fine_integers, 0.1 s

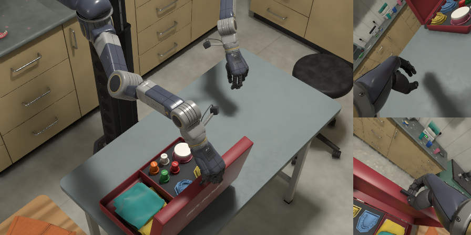R 733 -349 1110, -10 0 -100, 99 -3 -10, 5, tips 16 37 123, 23 57 124, 6 57 123, -10 43 56, -22 42 51. L 439 169 943, 0 0 -100, -91 42 0, 20, tips 15 -29 124, 24 -64 125, 7 -64 125, -10 -41 66, -21 -39 60. Base. Camera 1246 -1075 2353, -45 50 -74, 74 67 0
73296,-34852,110961,-22028,-21374,1056,497,1562,3698,12285,2349,5671,12378,632,5719,12339,-1002,4332,5581,-2186,4200,5115,43877,16904,94303,16942,-26444,-49,2046,1496,-2899,12443,2357,-6445,12546,652,-6444,12494,-984,-4060,6626,-2147,-3914,5956,0,0,0

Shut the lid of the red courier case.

72630,-34839,111063,-22158,-21501,790,0,1570,4325,12080,2328,5526,12319,626,5661,12291,-1011,4371,5557,-2148,4198,5116,43944,16906,94269,16940,-26440,-50,2029,1513,-2828,12402,2368,-6490,12466,678,-6482,12488,-985,-4063,6641,-2128,-3915,5959,0,3,-1
